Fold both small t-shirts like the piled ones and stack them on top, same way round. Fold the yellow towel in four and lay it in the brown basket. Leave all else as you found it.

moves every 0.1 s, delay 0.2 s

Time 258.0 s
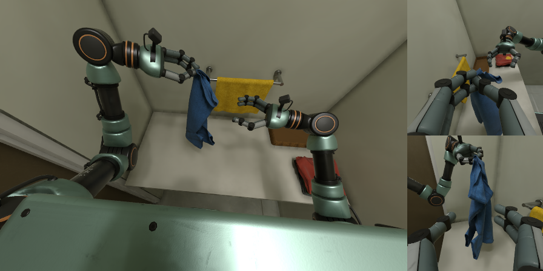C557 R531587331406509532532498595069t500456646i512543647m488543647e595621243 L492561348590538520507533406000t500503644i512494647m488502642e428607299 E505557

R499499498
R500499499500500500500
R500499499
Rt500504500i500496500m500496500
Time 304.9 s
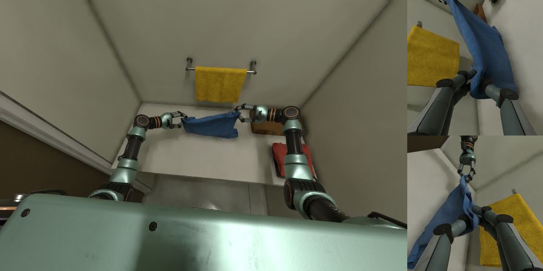C557 R541631367412529537496416554000t500494646i512502647m488506648e580619267 L474651374579540546483587453000t500507646i512496648m488496646e424625267 E505557

R498520478506496495500 L498520477505504504500
R498519478505496495500 L498520478505503504500
R499519478504496496500 L498519478504502503500
R499520478504496497500 L498519478504502502500
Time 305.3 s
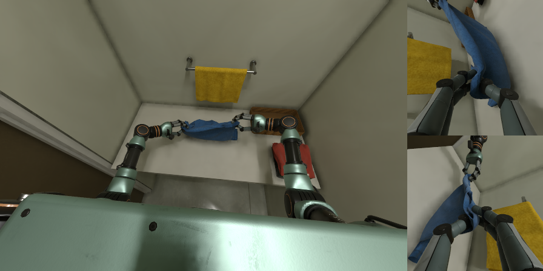C557 R540639359412532535487413547000t500494646i512502647m488506648e579623259 L474659365579541544475589461000t500507646i512496648m488496646e423627260 E505557

R498520478504496497500 L498520478503502502500
R498519479504496497500 L498520478503502503500
R498520478503496497500 L498519478503502503500
R499520478503496497500 L498519478503502503500
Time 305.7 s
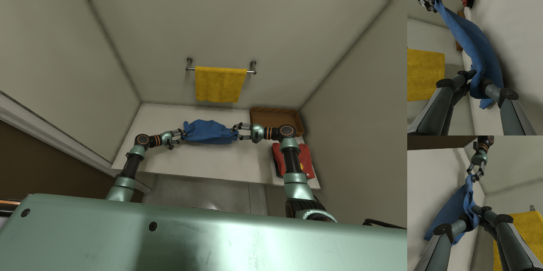C557 R539648350412535532480411541000t500494646i512502647m488506648e579625253 L473667357579542544471590467000t500507646i512496648m488496646e422628253 E505557

R499519478503496497500 L498519479503502502500
R498519478503496497500 L498518480503502502500
R498519479504496497500 L498514483503502502500
R498519478504496497500 L499513484502502502500
